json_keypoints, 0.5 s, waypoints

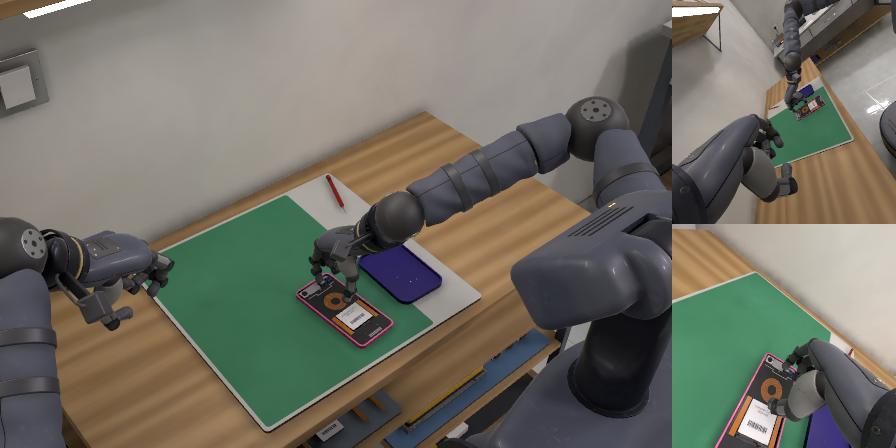R 559 -48 842, -4 10 -99, 99 12 -3, 31, tips 15 15 125, 15 79 126, 6 43 74, -10 40 66, -22 39 60. L 500 299 1066, 7 -13 -99, -23 96 -14, 14, tips 17 -26 107, 17 -68 108, 6 -43 74, -10 -40 66, -21 -39 59. Base. Camera -167 533 1796, 59 -47 -66, -61 -79 2
{"right": {"points": [563.4, -60.0, 961.6, 533.5, -51.3, 842.9, 584.6, -45.3, 841.6], "thumb": [14.8, 14.6, 124.6], "index": [15.1, 78.9, 125.7], "middle": [6.3, 43.3, 74.3], "ring": [-9.8, 40.1, 66.1], "little": [-21.6, 38.8, 60.1]}, "left": {"points": [491.7, 314.7, 1185.1, 496.1, 315.9, 1063.9, 503.9, 282.7, 1068.8], "thumb": [16.8, -26.1, 106.7], "index": [17.2, -67.6, 108.1], "middle": [6.0, -43.5, 73.9], "ring": [-9.9, -40.4, 65.8], "little": [-21.2, -39.1, 59.4]}, "base": [0.0, 0.0, 0.000]}

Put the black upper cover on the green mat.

{"right": {"points": [561.4, -59.7, 947.5, 531.3, -50.9, 828.8, 583.0, -45.0, 827.6], "thumb": [14.9, 14.5, 124.6], "index": [15.0, 79.1, 125.7], "middle": [5.5, 43.3, 74.4], "ring": [-10.1, 40.2, 66.7], "little": [-21.3, 38.9, 60.4]}, "left": {"points": [491.3, 314.9, 1185.3, 495.7, 316.1, 1064.1, 503.6, 282.7, 1069.0], "thumb": [16.9, -26.2, 106.8], "index": [17.4, -67.0, 107.9], "middle": [6.0, -43.6, 74.2], "ring": [-9.9, -40.6, 65.8], "little": [-21.2, -38.6, 59.6]}}
